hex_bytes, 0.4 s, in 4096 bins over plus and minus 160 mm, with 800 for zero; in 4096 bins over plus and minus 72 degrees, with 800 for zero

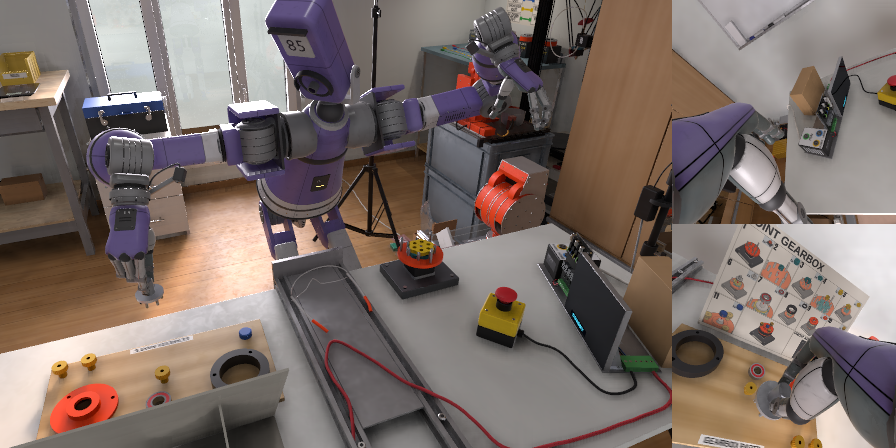R -339 503 668, 0 100 -1, 10 -1 -100, 6, tips 15 33 124, 16 62 126, 7 45 63, -10 43 56. L 427 353 1104, 0 100 0, -69 0 72, 96, tips 15 12 123, 21 -106 124, 4 -106 125, -13 -107 122. Base. Camera 688, -1 50 87, 100 1 0

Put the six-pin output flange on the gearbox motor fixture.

D3462D8017FB8016DAFFF800800800800800800800800800800800800800800800800800800000800800800800800800800800800800800800800800800
